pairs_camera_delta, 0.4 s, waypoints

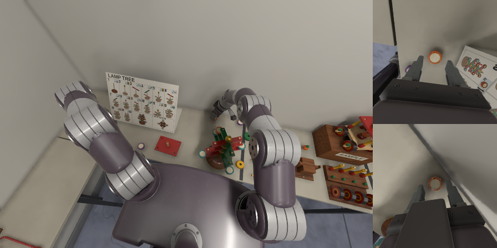R 183 -58 971, -17 35 92, 69 -62 36, 56. L -454 17 916, 0 50 87, 24 -84 49, 56. Base. Camera 859, 0 -50 -86

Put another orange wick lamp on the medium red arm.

R: position x=+0 y=+15 z=+26 rotation rx=+0.1 ry=+0.0 rz=+0.0 | L: position x=+0 y=+0 z=+0 rotation rx=-0.3 ry=+0.2 rz=-0.1 | base forward=+0 left=+0 turn_left=+0.0
